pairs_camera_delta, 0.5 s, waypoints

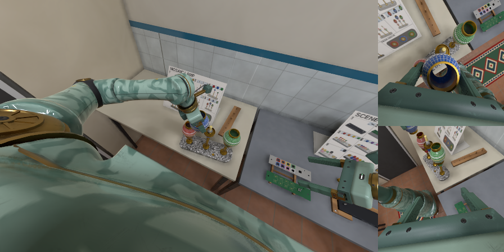R 393 149 415, -49 2 87, 69 -60 40, 95. L 44 -18 539, 35 43 83, 31 79 -53, 82. Base. Head 28 56. Camera 756, 0 -56 -83

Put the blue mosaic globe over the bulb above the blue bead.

R: position x=+0 y=+0 z=+0 | L: position x=+55 y=-8 z=+21 grip=-9 | base forward=+0 left=+0 turn_left=+0.0
